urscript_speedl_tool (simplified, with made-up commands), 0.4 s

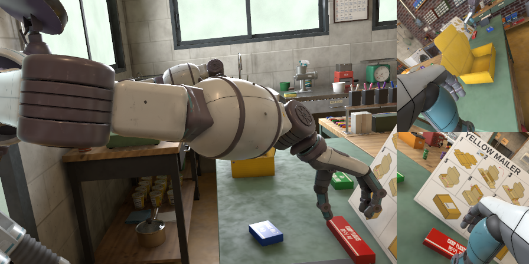R 300 382 733, 7 100 1, 100 -7 1, 63, tips 22 17 153, 30 100 155, 6 100 155. L 126 312 1597, 5 100 -8, -51 9 85, 60, tips 22 -18 153, 30 -98 155, 6 -98 154. Base. Camera 1280, -2 23 97, 100 9 0

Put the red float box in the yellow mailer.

right: speedl(in_tool([-0.004, -0.008, 0.119, 0.00, 0.00, 0.00]), a=5)
right: rq_move(138)
right: set_thumb([0.000, 0.011, 0.000])
right: set_index([0.000, -0.008, 0.000])
right: set_middle([0.000, -0.008, 0.000])
left: speedl(in_tool([0.000, 0.000, 0.000, 0.00, 0.00, 0.00]), a=5)
left: rq_move(127)
left: set_thumb([0.000, 0.000, 0.000])
left: set_index([0.000, 0.000, 0.000])
left: set_middle([0.000, 0.000, 0.000])
set_base([0.000, 0.000, 0.000])
